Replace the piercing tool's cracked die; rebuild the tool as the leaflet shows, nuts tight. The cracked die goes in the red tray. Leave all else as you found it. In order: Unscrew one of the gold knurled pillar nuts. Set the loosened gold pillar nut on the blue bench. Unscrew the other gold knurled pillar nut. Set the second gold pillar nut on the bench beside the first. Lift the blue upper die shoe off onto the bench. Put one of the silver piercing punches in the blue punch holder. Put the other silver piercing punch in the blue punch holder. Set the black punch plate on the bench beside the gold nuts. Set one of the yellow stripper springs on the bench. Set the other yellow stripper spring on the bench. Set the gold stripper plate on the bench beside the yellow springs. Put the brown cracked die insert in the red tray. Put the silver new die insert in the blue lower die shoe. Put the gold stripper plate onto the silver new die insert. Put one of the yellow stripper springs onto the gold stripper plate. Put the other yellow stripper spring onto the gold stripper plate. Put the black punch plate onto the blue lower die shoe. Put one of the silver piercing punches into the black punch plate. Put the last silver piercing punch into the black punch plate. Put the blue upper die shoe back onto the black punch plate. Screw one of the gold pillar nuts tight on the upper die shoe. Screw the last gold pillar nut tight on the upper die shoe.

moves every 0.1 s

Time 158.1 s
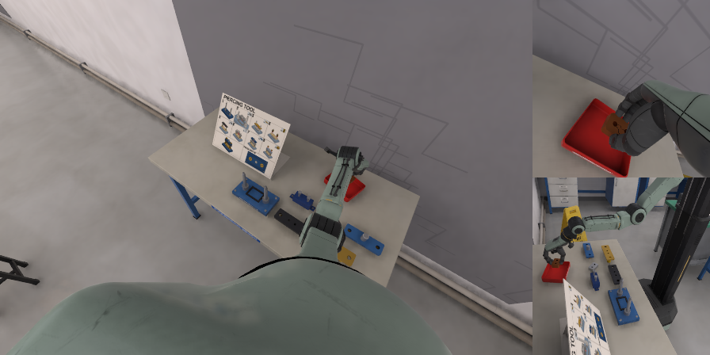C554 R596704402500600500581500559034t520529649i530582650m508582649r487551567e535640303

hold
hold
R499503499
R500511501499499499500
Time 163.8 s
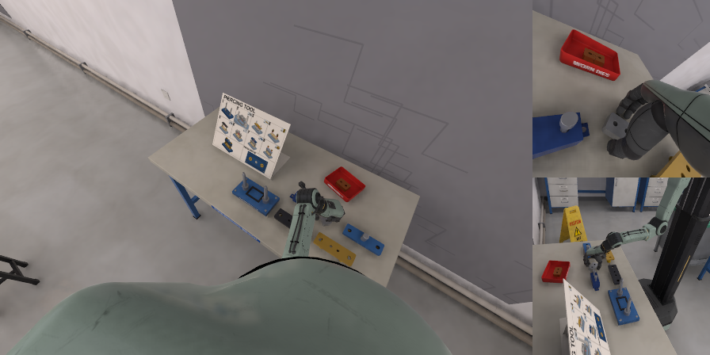C554 R566723357500600500599500517056t519519649i530593650m508594650r487548579e511664265

Rt500506500i500495500m500495500
Rm500495500
Rt500504500i500495500m500495500
Rt500503500i500495500m500495500
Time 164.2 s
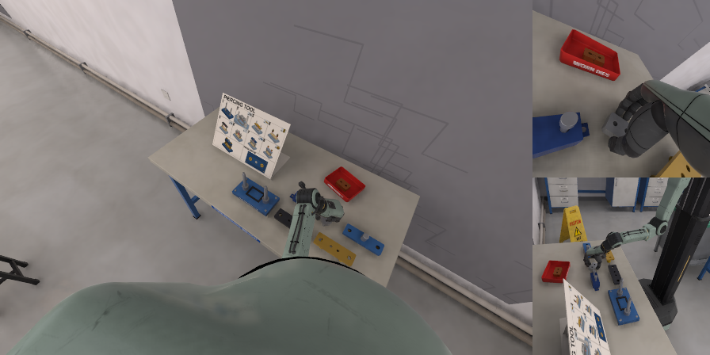C554 R566723357500600500599500517044t519525649i530588650m508588650r487548579e511664265

Rt500503500m500495500
Rt500504500i500495500m500495500
Rt500504500i500495500m500499500
Rt500501500i500499500m500498499
Rt501513497i499495498m500493497r500500498
Rt502525493i499489497m499487495r500500496
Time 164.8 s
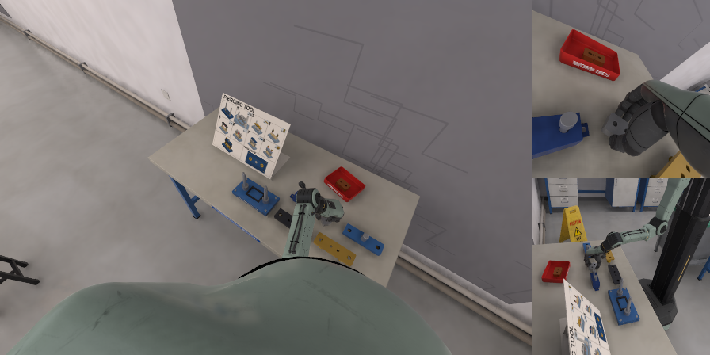C554 R566723357500600500599500517035t520529648i530583650m508583650r487548578e511664265

Rt503531490i498485496m499484494
Rr500500496
Rt503530491i498484496m499484495r500500497
Rr500500497
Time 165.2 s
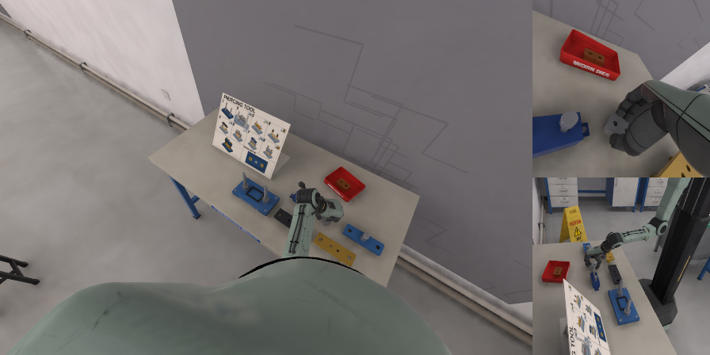C554 R566723357500600500599500517034t520530648i530583650m508583650r487548573e511664265

Rr500501497
hold
R500496500i499485496r500501497
R500490500
